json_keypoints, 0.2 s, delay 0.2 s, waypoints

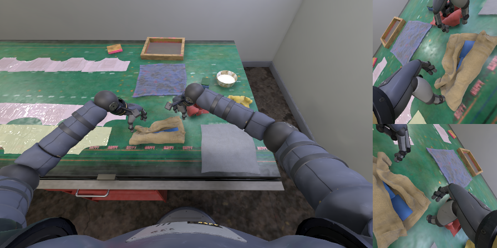R 599 30 913, -7 -4 -100, 84 53 -8, 46, tips 15 16 125, 24 77 125, 7 78 126, -10 40 66, -21 39 59. L 532 228 919, -17 7 -98, -90 39 19, 70, tips 15 -4 125, 24 -89 125, 6 -89 126, -10 -40 66, -21 -39 59. Base. Head 0 55. Camera 122 0 1504, 57 0 -82, 0 -100 0
{"right": {"points": [607.1, 35.6, 1032.2, 571.0, 12.9, 915.3, 626.8, 47.9, 909.9], "thumb": [14.5, 16.2, 124.7], "index": [24.2, 76.9, 125.5], "middle": [6.7, 77.6, 125.5], "ring": [-9.6, 40.3, 65.8], "little": [-21.1, 39.1, 59.4]}, "left": {"points": [552.8, 219.4, 1036.8, 491.4, 246.2, 927.5, 572.6, 210.6, 910.5], "thumb": [14.7, -4.0, 124.6], "index": [23.9, -89.2, 125.4], "middle": [6.1, -89.3, 125.6], "ring": [-10.0, -39.8, 65.7], "little": [-21.5, -39.5, 59.2]}, "base": [0.0, 0.0, 0.000], "head": [0.001, 0.960]}

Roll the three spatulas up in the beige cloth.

{"right": {"points": [610.5, 40.2, 1025.8, 571.3, 14.5, 910.5, 626.5, 50.3, 902.8], "thumb": [14.6, 15.9, 124.7], "index": [24.2, 77.0, 125.5], "middle": [6.7, 77.7, 125.5], "ring": [-9.6, 40.3, 65.9], "little": [-20.9, 39.0, 59.4]}, "left": {"points": [557.7, 220.4, 1034.5, 483.4, 234.2, 931.1, 568.6, 218.7, 906.9], "thumb": [14.8, -4.4, 124.6], "index": [23.9, -88.8, 125.3], "middle": [6.1, -89.5, 125.7], "ring": [-10.2, -40.0, 65.4], "little": [-21.2, -39.4, 58.5]}, "head": [-0.004, 0.959]}
